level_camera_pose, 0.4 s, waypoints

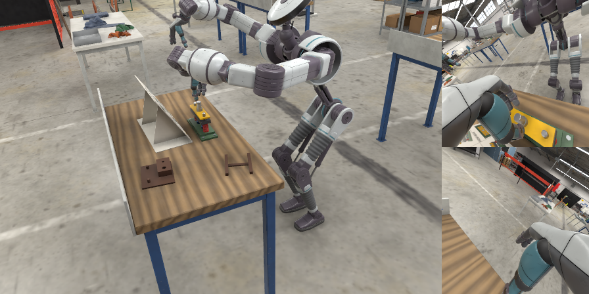R -302 562 2180, 0 100 -2, -64 1 77, 119, tips 21 -14 152, 30 130 154, 6 130 155. L -167 687 1652, 1 100 -1, -32 -1 -95, 44, tips 22 -26 153, 34 -91 155, 9 -90 154. Base. Camera 894, -4 52 85, 100 8 0
R424641795500600498436501577119t500500500i500500500m500500500 L458672663501600499468499405044t500500500i500500500m500500500 B500500500

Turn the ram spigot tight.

R425640795500600499436501577119 L465668645501600500492500400045t499501500
